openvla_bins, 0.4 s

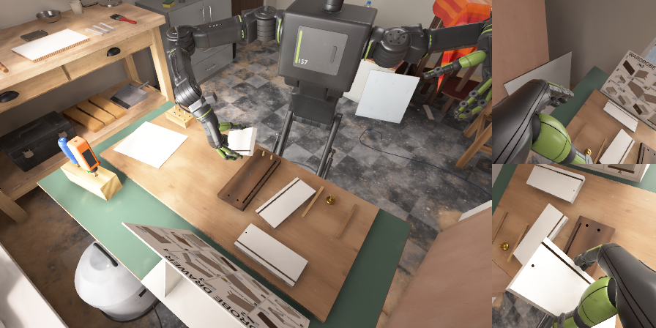R -20 -74 883, 81 15 57, -17 99 -2, 79, tips 14 1 126, 23 96 127, 6 95 125, -10 42 56, -22 42 51. L 451 -163 610, -74 48 47, -23 -84 49, 96, tips 15 12 123, 21 -106 124, 4 -106 125, -13 -107 122, -28 -104 102. Base. Camera 1594, 1 -67 -74

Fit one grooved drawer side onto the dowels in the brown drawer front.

146 116 126 110 126 78 171 128 128 128 128 128 128 128 128 128 128 128 128 128 128 128 128 128 128 128 128 128 255 128 128 128 128 128 128 128 128 128 128 128 128 128 128 128 128 128 128
